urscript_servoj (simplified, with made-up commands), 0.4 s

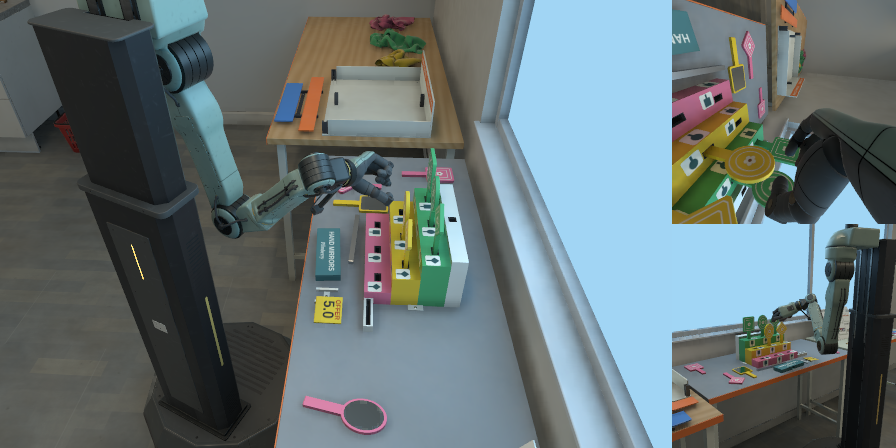R joints 93 7 129 61 -96 -109, 262 -456 265, 40 -74 -54, 89 46 3, 21, tips 22 28 129, 23 84 130, 8 52 90, -13 48 79. Torso joints 627. Base. Camera -725 -822 994, 69 37 -63, 47 -88 -1
servoj([1.6147, 0.1269, 2.2476, 1.0644, -1.6793, -1.9001])
rq_move(209)
set_thumb([0.022, 0.028, 0.129])
set_index([0.023, 0.084, 0.130])
set_middle([0.008, 0.052, 0.090])
set_ring([-0.013, 0.048, 0.079])
set_torso([0.627])
set_base([0.000, 0.000, 0.0000])

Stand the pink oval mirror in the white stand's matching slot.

servoj([1.6185, 0.1298, 2.2474, 1.0688, -1.6824, -1.8984])
set_thumb([0.023, 0.028, 0.128])
set_middle([0.008, 0.052, 0.089])
set_base([-0.036, 0.000, -0.0005])
